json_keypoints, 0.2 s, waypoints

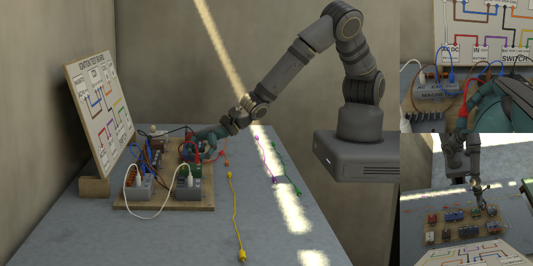R 554 195 91, 32 55 -77, 87 -50 0, 3, tips 15 27 91, 15 48 92, 5 38 53. Base. Camera 536 1353 470, 1 -97 -26, -100 -1 1
{"arm": {"points": [516.0, 129.1, 183.5, 544.4, 201.2, 91.2, 564.4, 189.7, 91.2], "thumb": [15.2, 27.2, 90.5], "index": [15.2, 48.1, 92.0], "middle": [5.3, 37.7, 53.0]}, "base": [0.0, 0.0, 0.000]}

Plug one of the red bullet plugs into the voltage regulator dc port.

{"arm": {"points": [516.8, 132.1, 173.5, 547.6, 203.2, 81.3, 565.0, 193.1, 81.5], "thumb": [16.7, 42.3, 81.9], "index": [18.7, 33.5, 82.6], "middle": [5.3, 37.3, 53.6]}}
